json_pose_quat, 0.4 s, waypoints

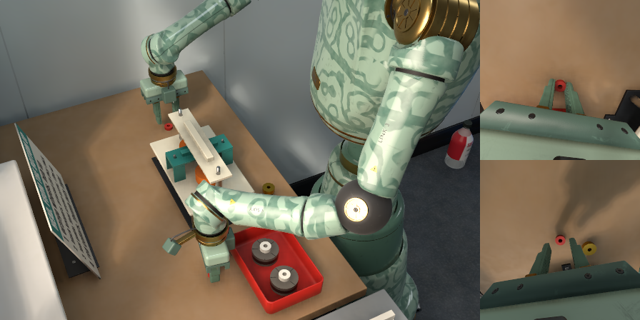R 472 -224 40, 0 0 -100, -95 -31 0, 36. L 399 262 12, 0 0 -100, 14 -99 0, 20. Base. Camera 440 1019 1059, -9 -72 -69, -99 13 0
{"right": {"position": [0.472, -0.224, 0.040], "rotation": [0.000, -0.809, 0.587, -0.003], "gripper": 0.036}, "left": {"position": [0.399, 0.262, 0.012], "rotation": [0.001, -0.998, -0.069, 0.000], "gripper": 0.020}, "base": [0.000, 0.000, 0.000]}

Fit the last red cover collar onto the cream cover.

{"right": {"position": [0.471, -0.223, 0.013], "rotation": [0.005, -0.809, 0.587, -0.003]}, "left": {"gripper": 0.000}}
